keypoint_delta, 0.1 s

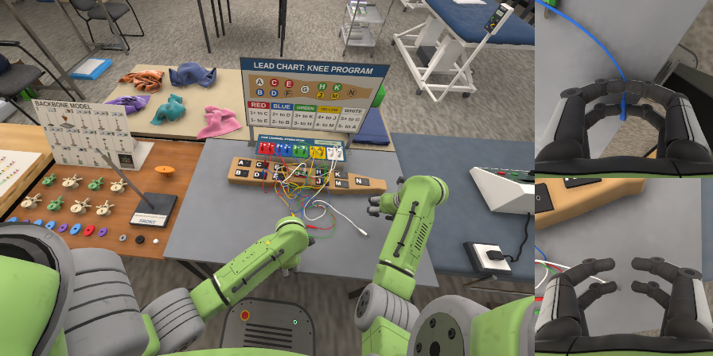R 410 698 341, 8 97 25, 96 0 -29, 19, tips 18 -18 131, 18 17 131, -18 18 131, -18 -18 131. L 59 778 192, 0 100 0, 31 0 -95, 0, tips 19 6 130, 18 -5 130, -18 -10 128, -18 10 129. Base. Camera 1543, 0 82 58, 100 0 0

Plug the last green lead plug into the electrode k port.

R500500500505500499496500501t500500500i500500500m500500500r500500500 L500500500t500483487i500526479m500525482r500475482 B500500500
